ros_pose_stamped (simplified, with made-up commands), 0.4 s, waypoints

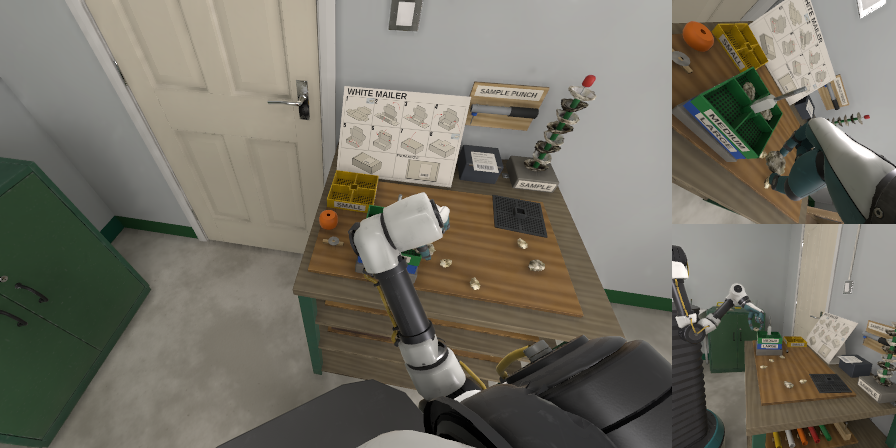R 337 -369 179, -21 -33 -92, 83 -55 1, 17, tips 16 22 124, 16 64 125, 7 45 63, -10 43 56, -22 42 51. Base. Head -24 49. Camera 62 -35 694, 60 -27 -76, -41 -91 0
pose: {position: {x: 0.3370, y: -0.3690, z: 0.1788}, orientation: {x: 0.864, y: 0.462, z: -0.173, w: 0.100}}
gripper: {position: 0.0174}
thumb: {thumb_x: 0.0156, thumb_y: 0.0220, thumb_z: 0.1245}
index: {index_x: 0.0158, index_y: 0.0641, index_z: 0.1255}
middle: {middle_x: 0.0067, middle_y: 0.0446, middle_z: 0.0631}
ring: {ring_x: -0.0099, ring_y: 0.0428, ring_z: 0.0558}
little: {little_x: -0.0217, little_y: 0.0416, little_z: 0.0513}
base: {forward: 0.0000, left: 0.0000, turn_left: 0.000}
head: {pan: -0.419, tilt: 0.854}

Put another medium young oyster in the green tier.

pose: {position: {x: 0.3925, y: -0.3107, z: 0.2211}, orientation: {x: 0.711, y: 0.675, z: -0.141, w: 0.139}}
gripper: {position: 0.0024}
thumb: {thumb_x: 0.0161, thumb_y: 0.0321, thumb_z: 0.1225}
index: {index_x: 0.0170, index_y: 0.0546, index_z: 0.1228}
ring: {ring_x: -0.0101, ring_y: 0.0426, ring_z: 0.0558}
little: {little_x: -0.0211, little_y: 0.0408, little_z: 0.0520}
base: {forward: -0.0001, left: -0.0002, turn_left: 0.000}
